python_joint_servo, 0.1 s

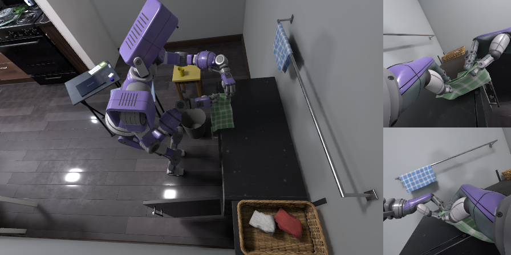R joints 20 3 -50 118 -71 -44 115, 433 98 892, 69 63 -35, 72 -56 41, 0, tips 14 37 126, 19 50 125, 3 48 126, -13 47 122. L joints 58 44 -29 94 -72 60 127, 504 112 867, 1 -52 -85, -35 79 -49, 0, tips 15 -37 126, 22 -52 126, 4 -50 126, -13 -47 122. Torso joints 385. Base. Camera 439 -645 1750, -15 52 -84, 99 4 -15
right.servo_j([0.343, 0.046, -0.878, 2.067, -1.236, -0.760, 2.016])
right.gripper.move(0.000)
right.move_thumb(0.014, 0.037, 0.126)
right.move_index(0.019, 0.050, 0.125)
right.move_middle(0.003, 0.048, 0.126)
right.move_ring(-0.013, 0.047, 0.122)
left.servo_j([1.008, 0.765, -0.510, 1.647, -1.262, 1.044, 2.218])
left.gripper.move(0.000)
left.move_thumb(0.015, -0.037, 0.126)
left.move_index(0.022, -0.052, 0.126)
left.move_middle(0.004, -0.050, 0.126)
left.move_ring(-0.013, -0.047, 0.122)
torso.move(0.385)
base.move(0.000, 0.000, 0.000)

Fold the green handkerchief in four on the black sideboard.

right.servo_j([0.357, 0.066, -0.901, 2.075, -1.240, -0.805, 2.085])
right.gripper.move(0.001)
right.move_thumb(0.018, 0.064, 0.115)
right.move_index(0.020, 0.035, 0.119)
right.move_middle(0.004, 0.041, 0.122)
left.servo_j([1.067, 0.752, -0.541, 1.651, -1.298, 1.097, 2.164])
left.move_thumb(0.016, -0.054, 0.120)
left.move_index(0.020, -0.040, 0.122)
left.move_middle(0.004, -0.046, 0.123)
